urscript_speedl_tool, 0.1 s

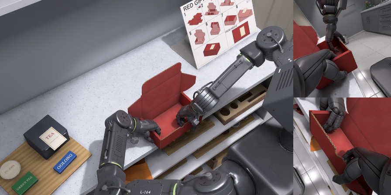R 170 1149 750, 21 97 -15, -79 26 56, 47, tips 13 9 105, 17 68 105, 3 68 105, -11 71 102, -23 72 92. L 39 1149 686, 29 94 -17, -79 13 -60, 6, tips 11 -30 104, 17 -48 105, 4 -49 104, -10 -50 102, -23 -48 92. Base. Camera 2021, 1 79 61, 100 -1 0

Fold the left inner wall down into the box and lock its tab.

speedl(in_tool([0.000, -0.005, -0.001, 0.00, 0.00, 0.00]), a=5) # right
rq_move(62) # right
set_thumb([0.000, 0.000, 0.000]) # right
set_index([0.000, 0.000, 0.000]) # right
set_middle([0.000, 0.000, 0.000]) # right
set_ring([0.000, 0.000, 0.000]) # right
set_little([0.000, 0.000, 0.000]) # right
speedl(in_tool([-0.002, -0.001, 0.012, 0.00, 0.00, 0.00]), a=5) # left
rq_move(255) # left
set_thumb([0.000, 0.000, 0.000]) # left
set_index([0.000, 0.000, 0.000]) # left
set_middle([0.000, 0.000, 0.000]) # left
set_ring([0.000, 0.010, -0.001]) # left
set_little([0.000, 0.000, 0.000]) # left
set_base([0.000, 0.000, 0.00])
